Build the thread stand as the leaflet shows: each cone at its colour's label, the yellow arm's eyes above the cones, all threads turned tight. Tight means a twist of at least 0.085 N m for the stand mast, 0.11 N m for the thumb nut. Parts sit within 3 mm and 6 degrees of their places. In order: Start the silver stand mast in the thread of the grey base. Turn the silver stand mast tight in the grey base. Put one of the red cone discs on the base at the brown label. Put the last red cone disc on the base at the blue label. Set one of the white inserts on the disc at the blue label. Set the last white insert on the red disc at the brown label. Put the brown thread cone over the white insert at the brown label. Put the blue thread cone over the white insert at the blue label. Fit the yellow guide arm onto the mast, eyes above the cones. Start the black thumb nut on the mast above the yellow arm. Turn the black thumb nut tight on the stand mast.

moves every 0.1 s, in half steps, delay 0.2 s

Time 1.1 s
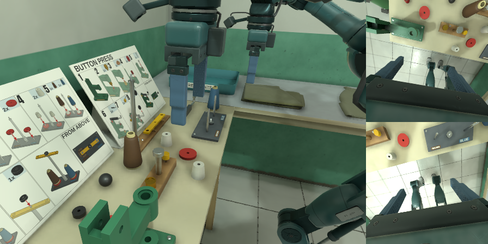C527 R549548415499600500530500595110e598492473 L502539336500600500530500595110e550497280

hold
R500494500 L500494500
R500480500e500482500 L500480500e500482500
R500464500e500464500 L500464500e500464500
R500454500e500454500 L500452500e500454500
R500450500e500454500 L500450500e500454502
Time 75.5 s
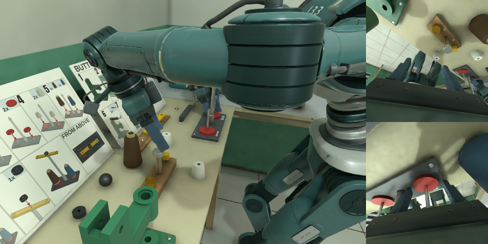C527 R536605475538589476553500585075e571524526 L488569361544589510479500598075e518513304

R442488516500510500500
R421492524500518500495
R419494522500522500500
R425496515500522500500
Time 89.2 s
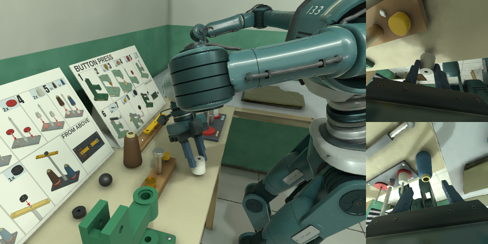C527 R537578502538589476554500584070e587513534 L512599382530589467574500568034e505524330

L513462555500478500500
L515464562500472500500
L516466572500468500500
L517470578500466498500e492490548
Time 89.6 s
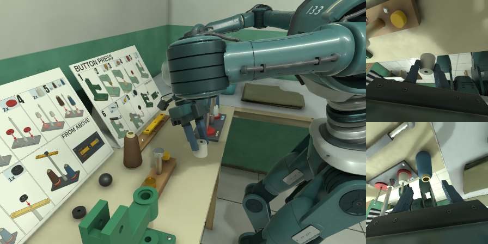C527 R537578502538589476554500584070e587513534 L514590392534589471565500576034e503522336

L518474580500464498500
L518478580500464500500
L518478582502466500500
L516478582502466500500
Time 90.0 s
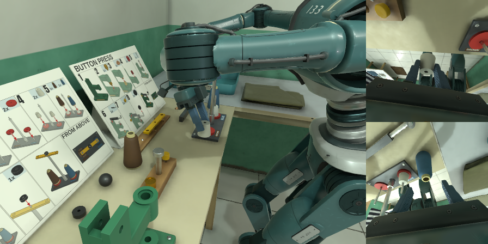C527 R537578502538589476554500584070e587513534 L517583409541589480543501590034e501521347

L516478584500466500500
L516480582500466500500
L515482579500470500500
L514484569500476500500e505490544
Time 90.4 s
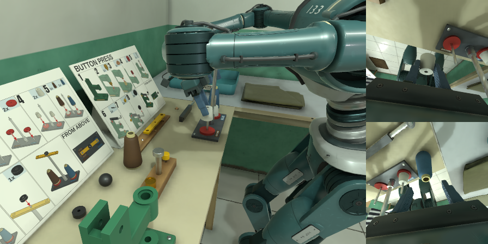C527 R537578502538589476554500584070e587513534 L521579427545589491519501598034e502521358

L511492551502486500500
L507502529
L502504512
L500502502
